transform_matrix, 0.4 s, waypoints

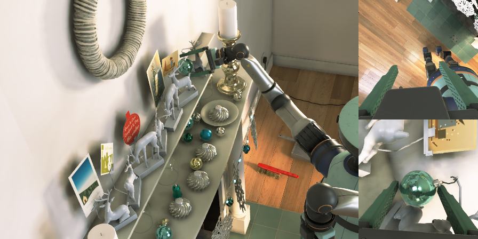R 304 -744 1364, 85 -46 -25, -3 -53 85, 76. L 382 232 1442, 0 0 -100, 0 -100 0, 80. Camera 862 775 2608, -22 -69 -69, -91 41 -11
right matrix: 0.520 -0.033 0.854 0.304 0.717 -0.526 -0.457 -0.744 0.464 0.850 -0.250 1.364; gripper: 0.076
left matrix: 1.000 0.000 0.000 0.382 0.000 -1.000 0.000 0.232 0.000 0.000 -1.000 1.442; gripper: 0.080

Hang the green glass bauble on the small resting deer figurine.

right matrix: 0.520 -0.032 0.854 0.297 0.717 -0.527 -0.456 -0.740 0.464 0.849 -0.251 1.366
